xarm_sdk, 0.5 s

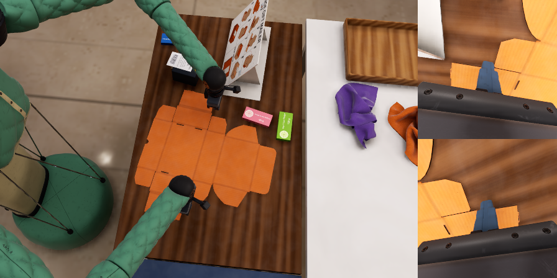R 763 -133 32, 7 -1 -100, -14 -99 0, 0. L 829 297 53, 7 -1 -100, -15 -99 0, 0. Base. Camera 876 -509 1480, -4 42 -91, 99 11 0
right.set_servo_cartesian([763.4, -133.3, 32.0, 179.9, -4.0, -8.0])
right.set_gripper_position(0)
left.set_servo_cartesian([829.1, 296.7, 53.3, 179.8, -4.0, -8.4])
left.set_gripper_position(0)
base.move(0.0, 0.0, 0.0)

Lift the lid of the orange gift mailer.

right.set_servo_cartesian([763.7, -133.3, 32.3, 179.9, -3.9, -8.0])
left.set_servo_cartesian([829.1, 296.5, 32.0, 179.9, -4.1, -8.2])
left.set_gripper_position(3)
base.move(0.2, 0.1, 0.0)
